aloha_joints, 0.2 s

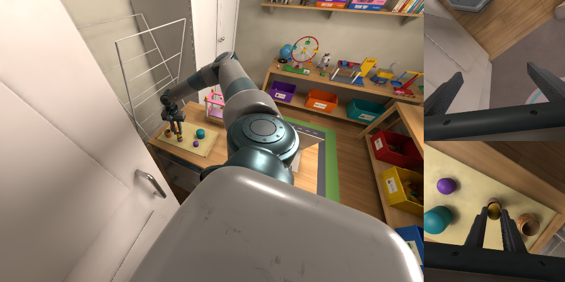R joints 83 66 -114 84 -89 59 -90, 555 -556 831, 0 0 -100, 95 32 0, 25. L joints 83 132 -62 133 -71 103 -115, 140 580 1177, 0 0 -100, -86 50 0, 128. Torso joints 787. Base. Head -65 50. Camera 85 -70 1508, 27 -58 -77, -91 -42 0
[1.446, 2.298, -1.080, 2.328, -1.232, 1.794, -2.007, 1.00, 1.446, 1.146, -1.995, 1.461, -1.562, 1.033, -1.575, 0.20, 0.787, 0.000, 0.000, 0.000, -1.136, 0.874]

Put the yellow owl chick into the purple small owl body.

[1.446, 2.298, -1.081, 2.328, -1.232, 1.794, -2.007, 1.00, 1.393, 1.120, -1.996, 1.420, -1.562, 0.981, -1.583, 0.11, 0.787, 0.000, 0.000, 0.000, -1.135, 0.874]
